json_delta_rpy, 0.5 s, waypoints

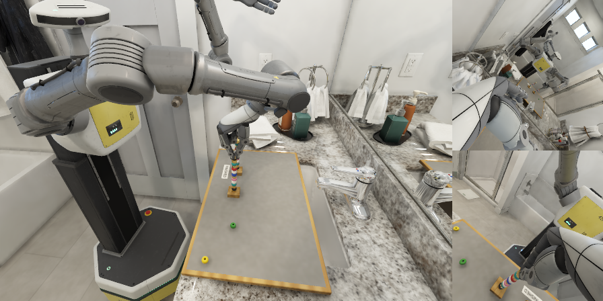R 600 -122 166, 0 -1 -100, -97 -24 0, 0, tips 17 42 134, 19 51 134, 7 49 67, -11 47 60. L 608 231 551, 50 -85 -19, -77 -53 35, 104, tips 9 10 133, 25 -112 135, 7 -113 135, -11 -113 131. Base. Camera 717 -609 512, -23 80 -55, 97 26 -2

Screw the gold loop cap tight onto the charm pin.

{"right": {"position": {"x": 2.3, "y": -0.1, "z": 0.1}, "rotation": {"roll": 0.3, "pitch": 0.0, "yaw": -37.6}, "thumb": {"thumb_x": 6.0, "thumb_y": 38.1, "thumb_z": -20.0}, "index": {"index_x": 6.9, "index_y": -31.1, "index_z": -19.0}, "middle": {"middle_x": 0.0, "middle_y": 0.0, "middle_z": -0.1}, "ring": {"ring_x": 0.0, "ring_y": 0.1, "ring_z": 0.0}}, "left": {"position": {"x": 0.3, "y": -1.1, "z": 0.1}, "rotation": {"roll": 0.1, "pitch": -0.1, "yaw": 0.0}}}
